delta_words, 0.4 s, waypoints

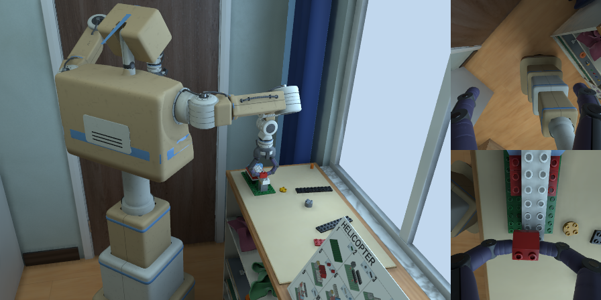R 181 899 1483, 0 100 0, 97 0 24, 26, tips 0 -22 130, 0 21 130. L -289 675 1722, 0 100 0, 89 0 -46, 126, tips 0 75 146, 0 -74 147. Base. Camera 1857, 1 46 89, 100 -3 0

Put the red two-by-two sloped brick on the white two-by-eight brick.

R right 10 down 2 near 3 ccw 2 close 15t500515492i500477487 L right 0 B500500500
